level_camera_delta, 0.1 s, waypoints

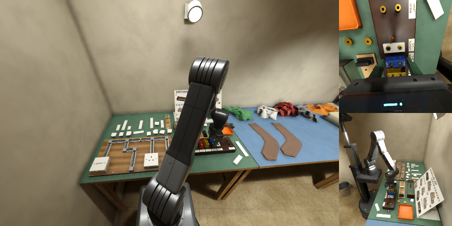R 297 636 507, 0 100 0, 9 0 -100, 63. Base. Camera 704, 0 61 79, 100 0 0

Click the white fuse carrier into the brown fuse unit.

R495462503499499500503 B500500500
